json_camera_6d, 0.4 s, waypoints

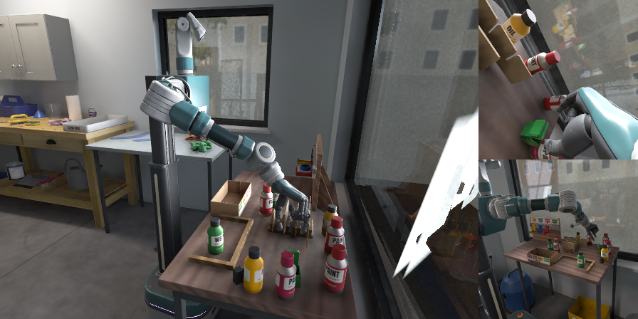R 153 194 779, -7 99 -13, 99 6 -11, 35, tips 15 12 124, 15 81 126, 7 44 74, -10 41 66, -21 39 60. Base. Camera 560, 2 -95 -31
{"arm": {"position": [0.153, 0.194, 0.779], "rotation": [0.106, 0.134, 0.985, 0.992, 0.055, -0.114], "gripper": 0.035, "thumb": [0.015, 0.012, 0.124], "index": [0.015, 0.081, 0.126], "middle": [0.007, 0.044, 0.074], "ring": [-0.010, 0.041, 0.066], "little": [-0.021, 0.039, 0.060]}, "base": [0.000, 0.000, 0.000]}

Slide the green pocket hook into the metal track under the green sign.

{"arm": {"position": [0.153, 0.262, 0.768], "rotation": [0.100, 0.140, 0.985, 0.993, 0.051, -0.108], "gripper": 0.035, "thumb": [0.015, 0.013, 0.124], "index": [0.014, 0.080, 0.126], "middle": [0.007, 0.044, 0.074], "ring": [-0.010, 0.041, 0.066], "little": [-0.021, 0.039, 0.060]}, "base": [0.000, 0.000, 0.000]}
